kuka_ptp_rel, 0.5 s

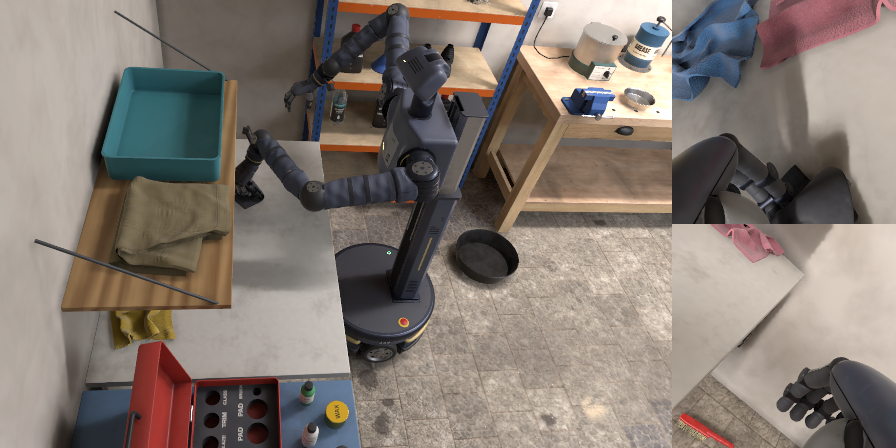R joints 14 120 -48 127 52 -10 55, 395 -441 895, 9 1 -100, 99 10 9, 55, tips 15 12 124, 21 82 125, 4 82 125, -13 82 122, -27 84 109. L joints 79 6 -85 70 55 -89 90, 604 -21 843, -22 -11 -97, -87 -43 25, 8, tips 15 -32 125, 21 -55 126, 3 -55 126, -13 -50 122, -28 -50 109. Torso joints 630. Base. Camera 598 1382 2204, -17 -66 -73, -99 10 13

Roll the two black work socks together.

L: PTP_REL {A1 0.49, A2 -0.02, A3 -0.41, A4 -1.11, A5 -1.19, A6 0.51, A7 -0.89}
L: GRIP(0.0)
L: SET_thumb({thumb_x -0.2, thumb_y -1.1, thumb_z -0.6})
